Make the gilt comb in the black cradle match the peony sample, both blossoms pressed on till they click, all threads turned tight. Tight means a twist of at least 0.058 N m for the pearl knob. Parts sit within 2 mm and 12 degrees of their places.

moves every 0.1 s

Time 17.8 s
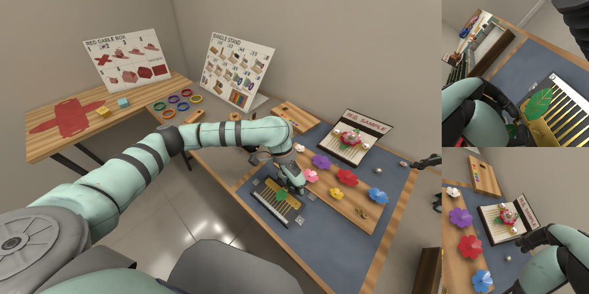C552 R608579279500600500533500595081t513490603i518589604m503590605e627521188 L548612293501600499430502572007t515475591i515449592m505463554e461575314

L499509501497502506500
L499510501497502506500
L499508501498501504500
L499506500
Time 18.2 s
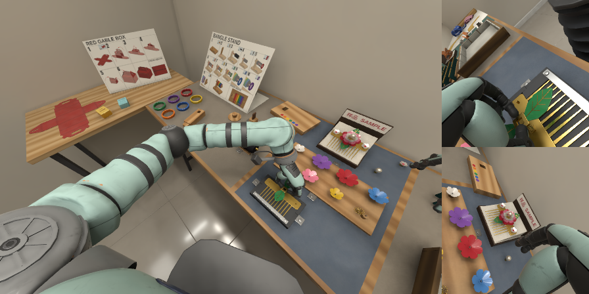C552 R608579279500600500533500594081t513490603i518589604m503590605e627521188 L547617293493600494432500573007t515475591i515449592m505463554e464576313

L499506499
L498506499
L498507500
L499507500
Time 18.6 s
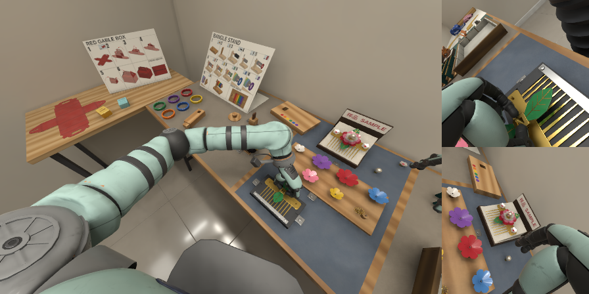C552 R608579279500600500533500595081t513490603i518589604m503590605e627521188 L547621293493600494432499573007t515475591i515449592m505463554e464578313

L499507499
L499505499
L499502499
hold
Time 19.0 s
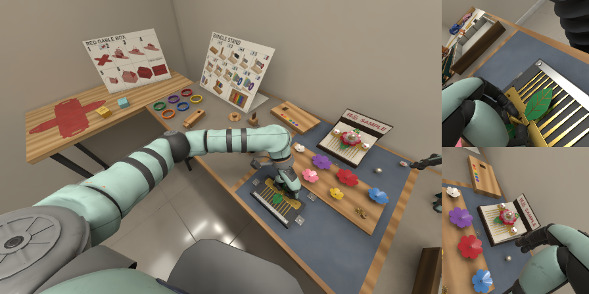C552 R608579279500600500533500595081t513490603i518589604m503590605e627521188 L547623293493600495432499573007t515475591i515449592m505463554e464579312

Lt499496499m500499500
hold
hold
Rm500499500
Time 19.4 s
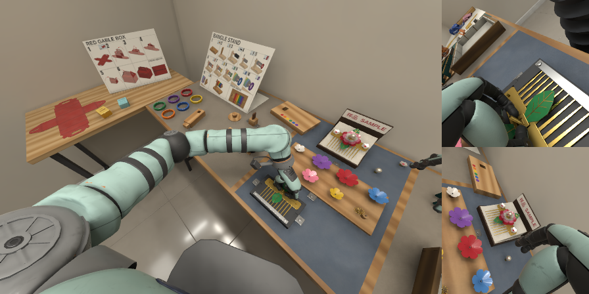C552 R608579279500600500533500595081t513490603i518589604m503590605e627521188 L547623293493600495432499573007t514476591i515450592m505462554e464579312

Ri498500500m500487500
Ri497500500m500460488
Ri496500500m501453471
Rm502463460
